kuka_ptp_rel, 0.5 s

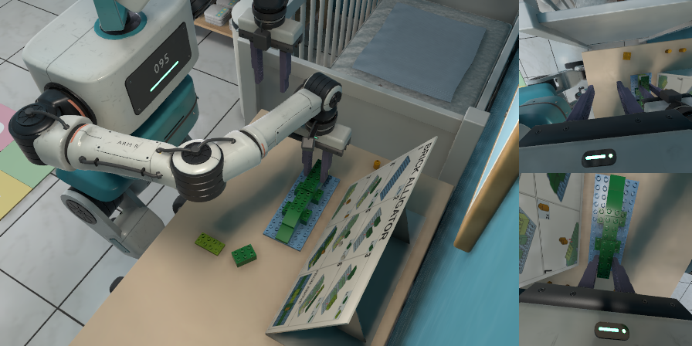R joints 91 -6 -94 68 -88 86 -15, 457 93 58, 1 0 -100, -100 2 -1, 31. L joints 134 50 -106 130 123 -87 164, 299 179 213, 1 0 -100, 100 -2 1, 54. Torso joints 247. Base. Camera 700 -569 977, -31 52 -79, 88 47 -4

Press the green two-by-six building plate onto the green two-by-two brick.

R: PTP_REL {A1 1.14, A2 0.22, A3 0.97, A4 0.29, A5 0.99, A6 1.17, A7 -0.01}
R: GRIP(53.8)
L: PTP_REL {A1 0.26, A2 -0.05, A3 0.19, A4 0.22, A5 0.23, A6 -0.04, A7 0.30}
